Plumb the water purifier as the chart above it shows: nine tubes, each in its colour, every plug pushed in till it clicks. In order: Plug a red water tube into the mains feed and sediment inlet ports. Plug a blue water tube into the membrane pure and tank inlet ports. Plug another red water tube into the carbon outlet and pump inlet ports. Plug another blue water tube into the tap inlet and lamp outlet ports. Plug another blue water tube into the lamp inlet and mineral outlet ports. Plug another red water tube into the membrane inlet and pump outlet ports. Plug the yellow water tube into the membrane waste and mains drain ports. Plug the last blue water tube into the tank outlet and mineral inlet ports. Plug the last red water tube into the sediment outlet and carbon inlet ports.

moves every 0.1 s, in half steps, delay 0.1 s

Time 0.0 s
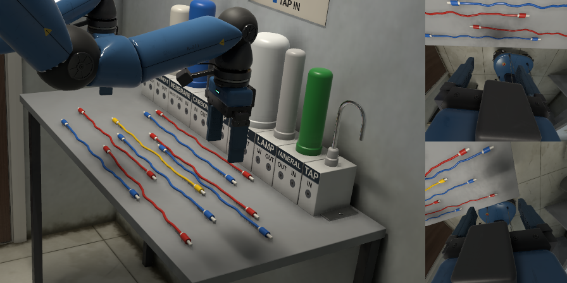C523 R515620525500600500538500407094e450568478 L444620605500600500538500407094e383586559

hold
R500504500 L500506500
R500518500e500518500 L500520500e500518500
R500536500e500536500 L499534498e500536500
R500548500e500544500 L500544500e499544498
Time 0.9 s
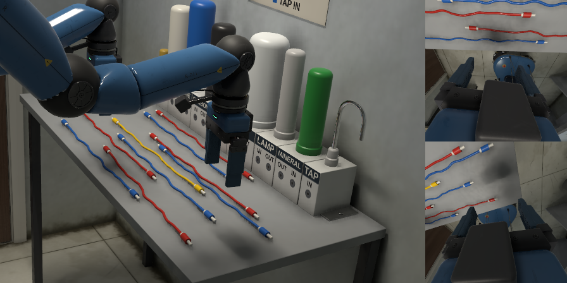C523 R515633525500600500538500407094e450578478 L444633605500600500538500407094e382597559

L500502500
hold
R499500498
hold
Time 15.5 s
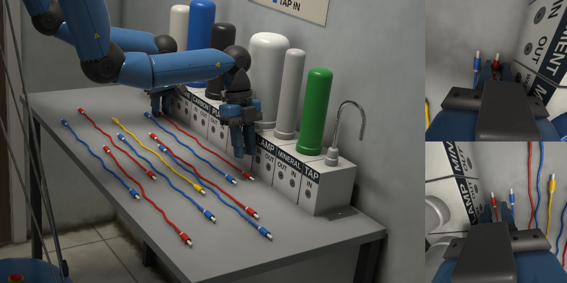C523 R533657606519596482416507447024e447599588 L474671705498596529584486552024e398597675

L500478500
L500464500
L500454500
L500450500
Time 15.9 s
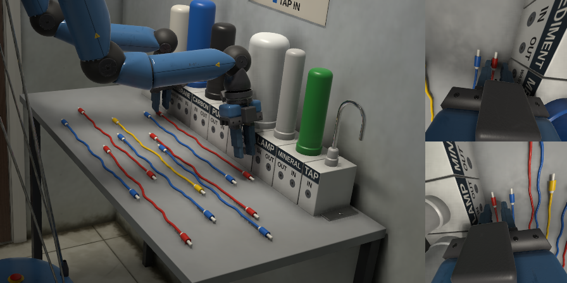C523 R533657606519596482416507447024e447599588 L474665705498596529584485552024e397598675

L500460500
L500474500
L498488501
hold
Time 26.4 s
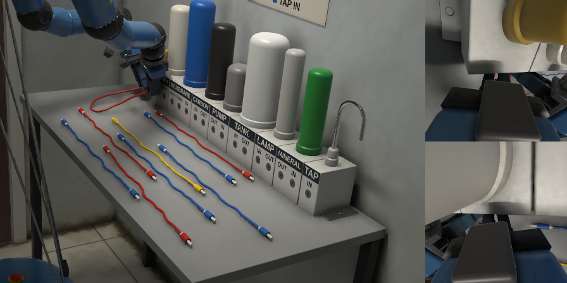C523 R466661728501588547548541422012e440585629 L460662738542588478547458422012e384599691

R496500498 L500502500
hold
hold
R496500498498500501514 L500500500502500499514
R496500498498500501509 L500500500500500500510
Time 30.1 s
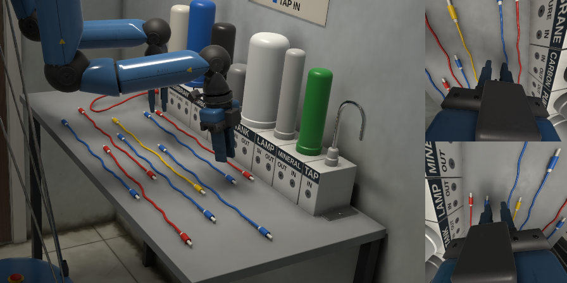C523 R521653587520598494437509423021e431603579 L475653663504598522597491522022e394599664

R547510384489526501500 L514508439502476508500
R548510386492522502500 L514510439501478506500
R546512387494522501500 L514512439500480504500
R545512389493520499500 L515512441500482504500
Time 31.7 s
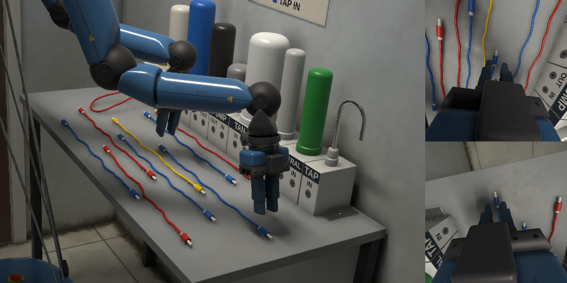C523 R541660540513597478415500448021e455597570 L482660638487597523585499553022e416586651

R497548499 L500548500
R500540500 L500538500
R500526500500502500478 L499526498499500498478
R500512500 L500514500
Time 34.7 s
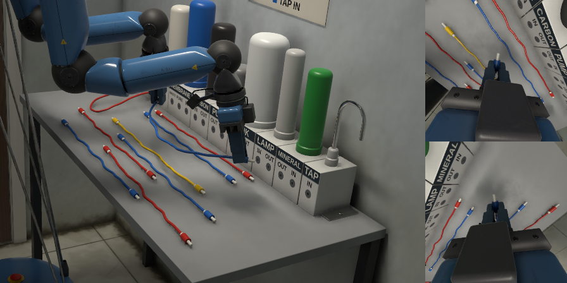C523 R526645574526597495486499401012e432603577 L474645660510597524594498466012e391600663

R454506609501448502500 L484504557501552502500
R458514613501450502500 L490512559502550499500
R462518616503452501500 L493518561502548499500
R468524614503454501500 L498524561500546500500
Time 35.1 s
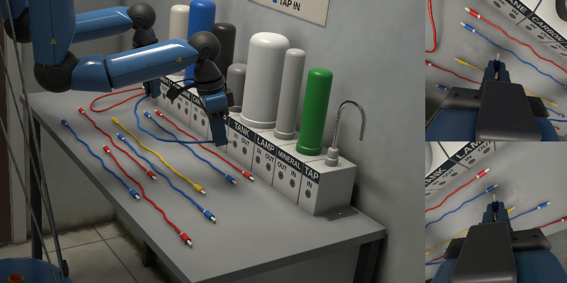C523 R515646597525597506526499403012e424604578 L470645673518597518574499433012e381602668

R487540604500464500500 L509540561500536500500
R509554589500478500500 L524554562500522500500
R530558570503490501500 L537556557502510499500
R540554551 L540550546
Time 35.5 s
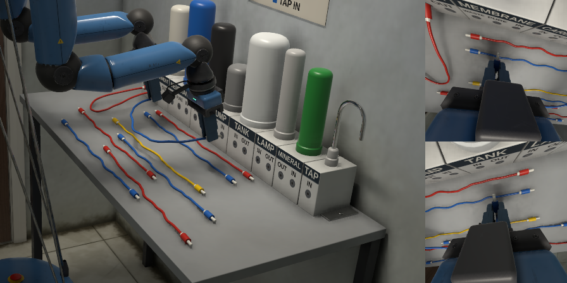C523 R512654620522597512551499414012e427603580 L472654686522597512553498415012e380602671

R534536531 L531534531
R521518516 L520516514500500500500
R509506504 L507504505
hold
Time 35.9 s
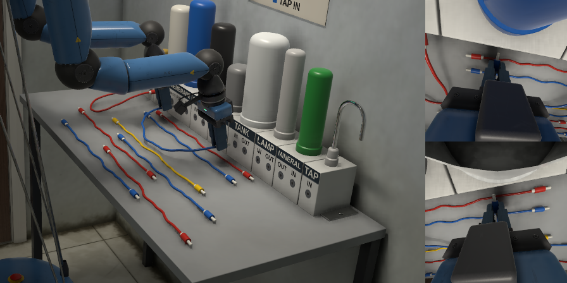C523 R519662628521597513552500415012e434603584 L479662694523597513552499415012e387601673

R500498500
hold
hold
hold
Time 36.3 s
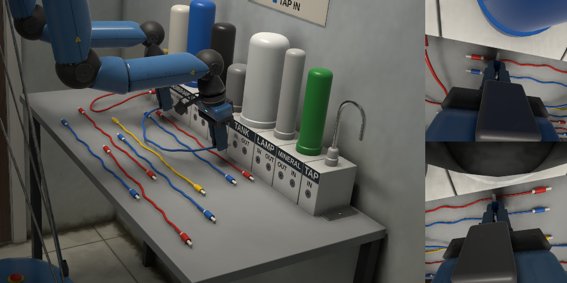C523 R519662628522597513552500415012e435602584 L479662694523597513552499415012e387601673

R502500499 L502500499
hold
hold
hold
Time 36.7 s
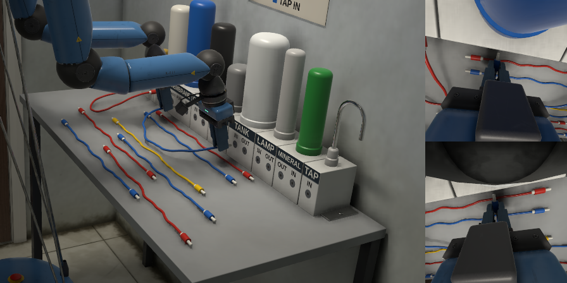C523 R519662628522597513552500414012e435602584 L479662694523597513552499415012e387601673

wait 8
R504500502 L503498501
R506498503 L506498503
R510498506 L511500507
R516500507 L515500510
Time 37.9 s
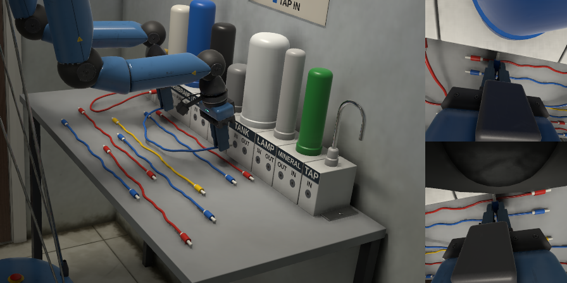C523 R520662628522597513552500414012e436602584 L480662694523597513552499415012e388601673

R518500511 L518500511
R519498512 L519498510
R521498513 L520500511
R526500513 L524500514
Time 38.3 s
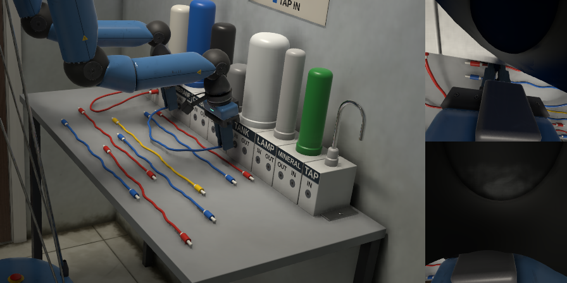C523 R523662630521597513552500414012e439601586 L483662696522597512552499415012e392599674

R524500514 L524500514
R526500513 L527500515
hold
R517500509 L518500511502500496500
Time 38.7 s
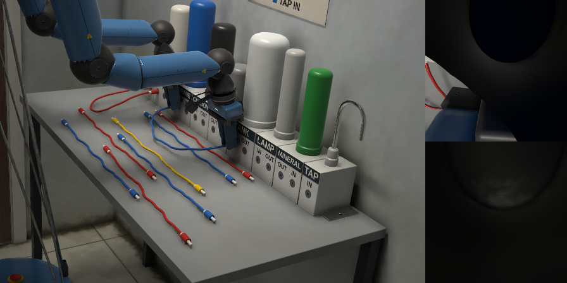C523 R525662631521597513552500414012e442601588 L485662697521597512552499415013e396598675

R510500506 L511500507
R504500500 L505500502
R501500497 L500500500
R498500497 L499500498
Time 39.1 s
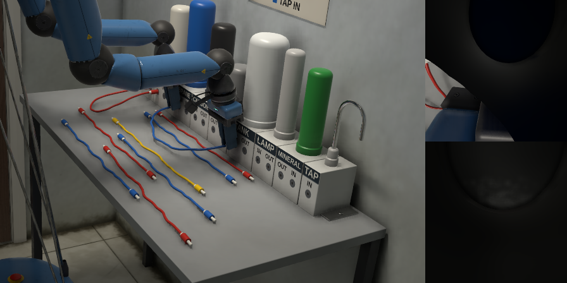C523 R525662631521597513552500415012e442601588 L485662697521597512552499415012e395598675

L499500498
hold
hold
hold
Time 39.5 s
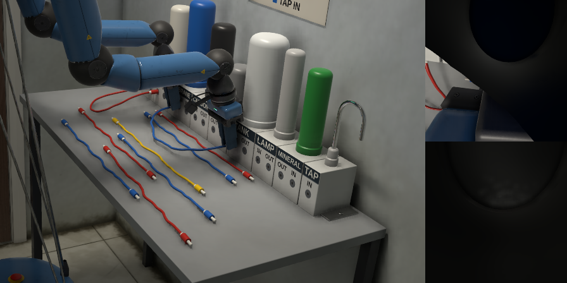C523 R525662631522597514552500415012e441601587 L485662697522597513552499415012e394599675

L497500499
L495500496
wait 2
R496500498500500500514 L495500496498500501514
R496500498500500500509 L494500497498500501510
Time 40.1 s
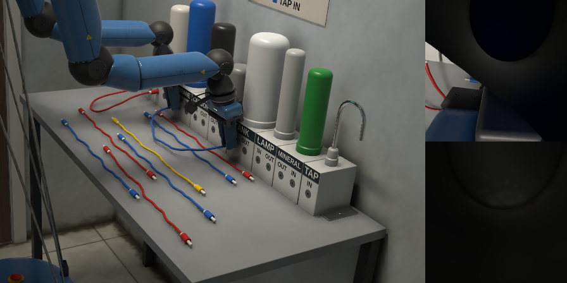C523 R525662631522597514552500415012e441601587 L485662697523596513552499415012e393599674

hold
hold
hold
L502498499
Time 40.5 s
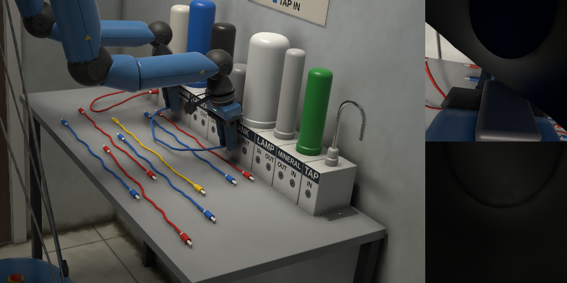C523 R524662631522597514552500415021e440601587 L484662697523597512552499415022e393599674

R496492498 L496490498
R489476493 L490476494
R480462481500506500500 L475464489500494500500
R470454467500516500500 L458456482502484499500
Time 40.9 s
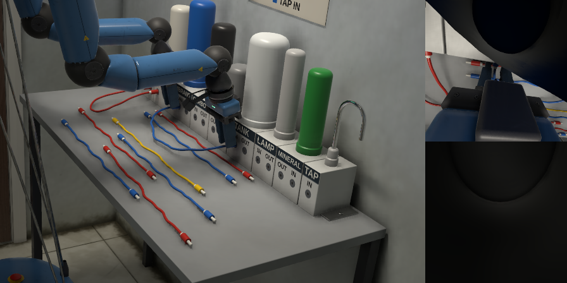C523 R523659630522597513551500414021e439602586 L483659696523597513553499415022e391600674

R466462452500526500524 L448462481501474497500
R472476447502536499500 L448476486498462497500
R483490454502542499500 L459490493498456497500
R498498464500546500500 L475498500500452496500
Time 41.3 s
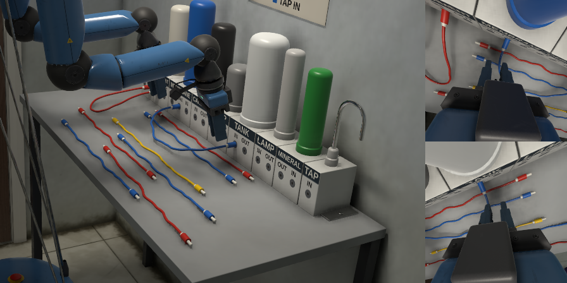C523 R516652619525596509531501405021e431603581 L472652692521596517571497430022e382602672

R507500475500546500500 L488500507500452496500
R510500481502546499500 L493500508498452497500
R511500482502546499500 L496500509498452497500
R512500481502546499500 L496500509500452496500
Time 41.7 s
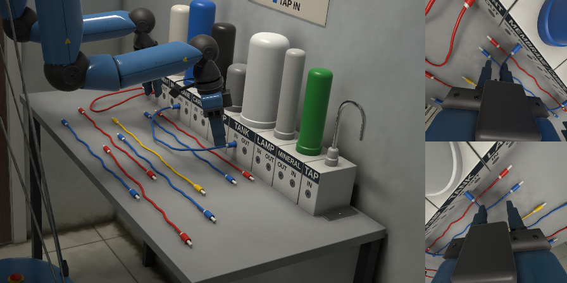C523 R518652614527596501496502400045e429603581 L469652694517596524591494460022e380602671

R513502483502546499500 L497502511500454496500
R514504485503546501500 L500504512498454497500
R517504486503544501500 L502504512498452497500
R518504487502544499500 L502504512500452496500
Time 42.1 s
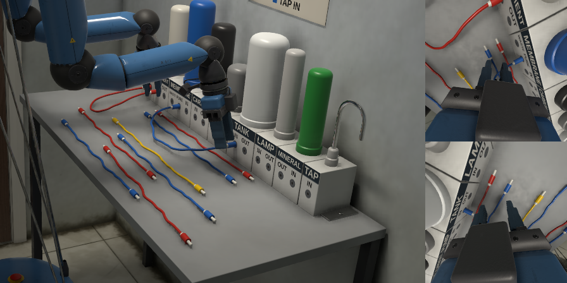C523 R521652610526596493461504408045e432603582 L469652696510595528599491495022e383602671

R519506485500546500500 L503506514500452496500
R520508486502546499500 L504508516500452496500
R524512486502544499500 L508510518500454496500
R533516488502544499500 L514514520500456496500
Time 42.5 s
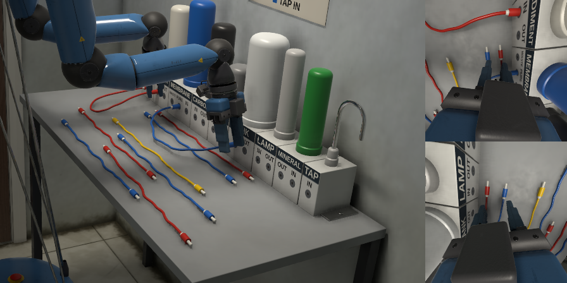C523 R525654607523596486432505427045e438602584 L470654699503595530594487532022e388601672

R532516491502538499500 L514516520498462497500
R524512493500526500500 L512514516498472497500
R513506495500514500500 L508508509499484498500
L502502503
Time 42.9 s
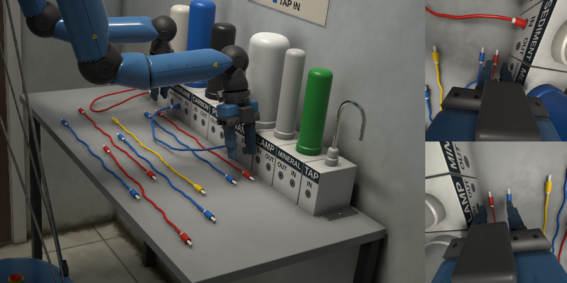C523 R532657606519596481416506446045e446600587 L473657703497596529582486555022e395599674

R499500498
hold
hold
hold
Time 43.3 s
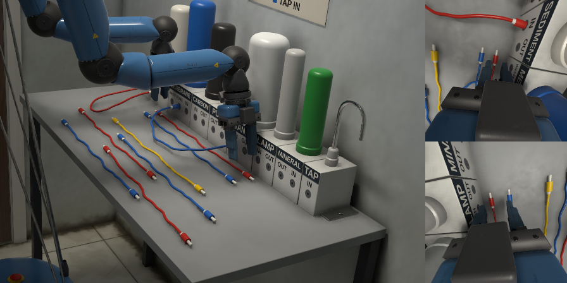C523 R532658605519596481416506447045e446600587 L473657704497596529582486555022e396598674

hold
L501500502
L501498502
L501498502
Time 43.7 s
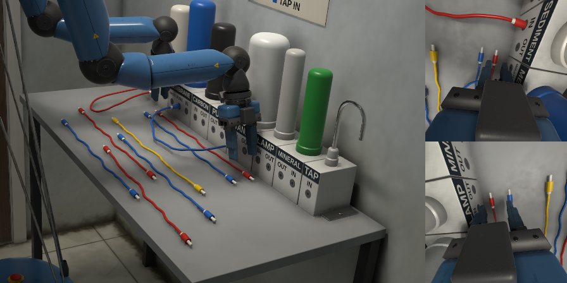C523 R532658605519596481416506446045e446600587 L473657704497596529582486555022e396598674

hold
hold
R501512502500502500500 L503514501
R502526503 L504528502
R505540504 L504542502
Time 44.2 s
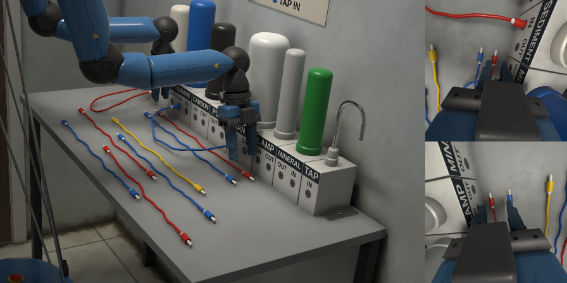C523 R532659605519596481415506447045e447600587 L473659704497596529582486555022e396598674

R505548504 L504550502502502499500
R504544502 L504544502
R499544498499500503460 L503534501499500498478
R495546496496502505460 L507522501
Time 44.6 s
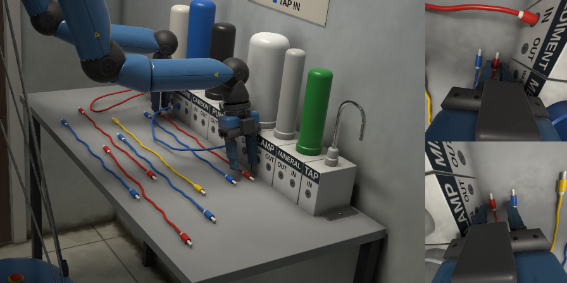C523 R533665607521596483416509447045e448599588 L474668705498595530582485554022e398597674

R494546494491502508460 L510514501
R492544491
hold
R491542489484500512464 L504502500
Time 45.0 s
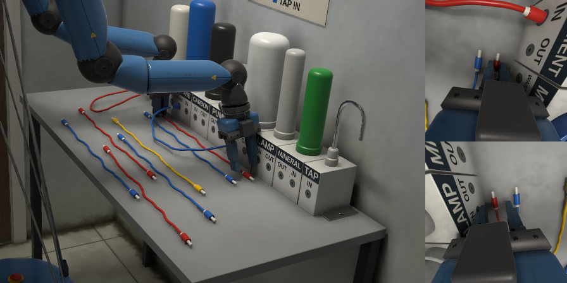C523 R534666608524596488416514448036e447600587 L474671705498596529582485555013e399597675

L504502500
hold
hold
hold
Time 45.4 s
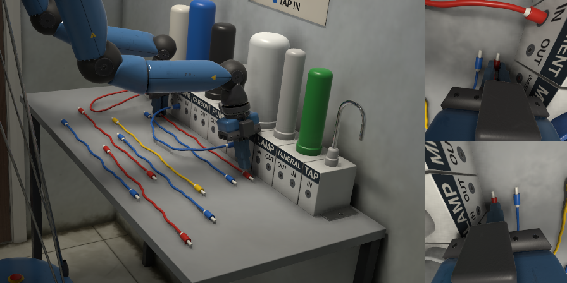C523 R534666608524597489416514448000e447600587 L473671705498596529582485555013e399597675

hold
L508504502
L513504502
L512504500
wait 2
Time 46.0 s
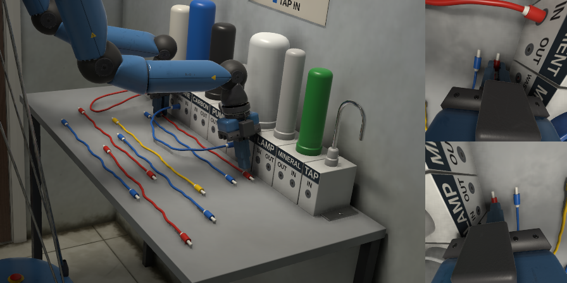C523 R534666608524597489416514448000e447600587 L474671705499596529582484555013e399597675

R491534489
R491526489
R491508489
R494490490484500509524
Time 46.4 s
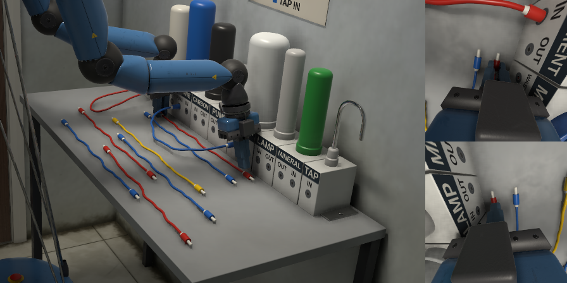C523 R533666607522597487416512448000e447600587 L474671705499596529582484555013e399597675

R497472495
R502458499
R502466499
R502480499
